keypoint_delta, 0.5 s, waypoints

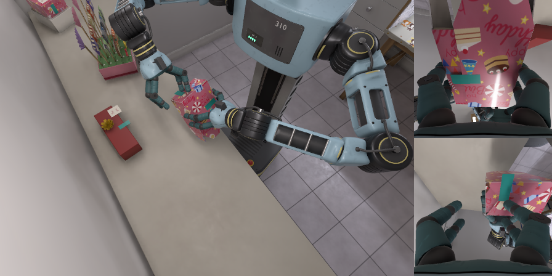R -109 552 402, 43 79 -44, 68 4 73, 68, tips 19 -43 128, 19 42 129, -19 42 129, -19 -43 128. L -27 627 410, -64 50 58, -67 0 -74, 112, tips 19 61 130, 19 -66 130, -19 -66 131, -19 62 130. Base. Camera 1680, -2 90 43, 100 2 0

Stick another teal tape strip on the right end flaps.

R500507491497501498503503506t500500500m500500499r500500501 L500500501510500509490501487t500476504i500536506m500537505r499468503 B500500500
